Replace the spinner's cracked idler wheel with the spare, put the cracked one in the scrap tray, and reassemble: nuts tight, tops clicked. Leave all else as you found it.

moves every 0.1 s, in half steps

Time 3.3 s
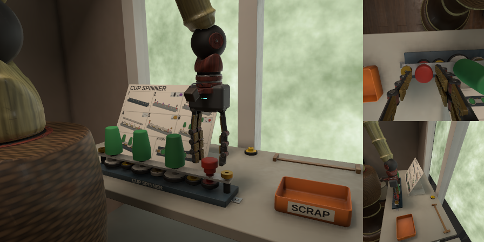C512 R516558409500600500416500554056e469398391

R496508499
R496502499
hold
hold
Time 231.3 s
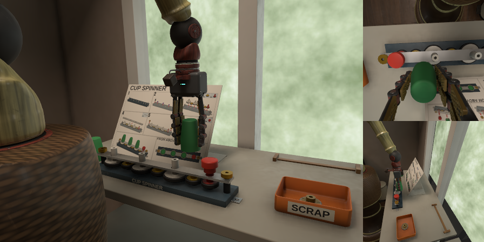C512 R501550425501600500416501554054e452394394

R435518487
R464524494
R486520498
R498510499
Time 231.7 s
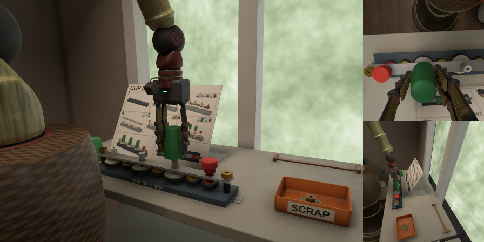C512 R492555423500600500416500554053e450395395

hold
hold
hold
hold
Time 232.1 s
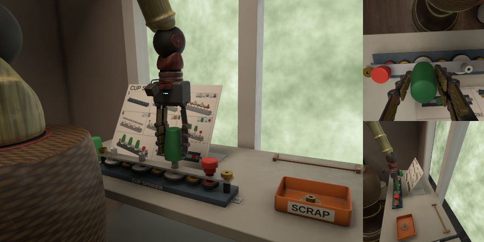C512 R493555423500600500416500554053e451395395

hold
R499498498
R499500498
R499502498
R498504499
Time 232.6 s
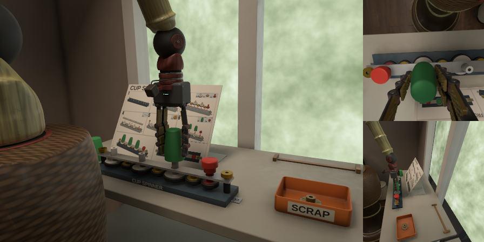C512 R493556423500600500416500554053e451396395

R498506499
R498506499
R499506498
R497506497
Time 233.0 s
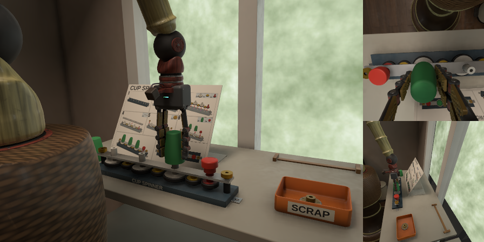C512 R493558423500600500416500554053e453397396

R496508499
R496508499
R499506498
R499504498
